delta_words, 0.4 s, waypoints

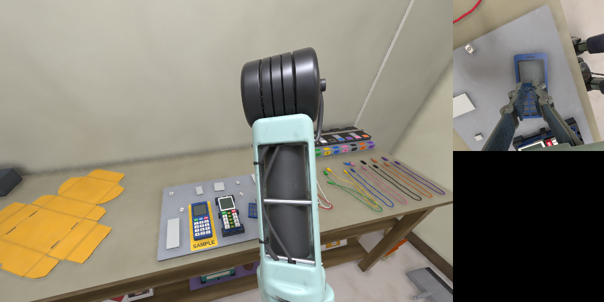R 199 579 473, 1 100 0, 7 0 -100, 15. Base. Camera 659, 0 57 82, 100 0 0

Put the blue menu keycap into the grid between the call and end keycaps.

R left 83 up 8 near 9 ccw 43 tipleft 1 close 4
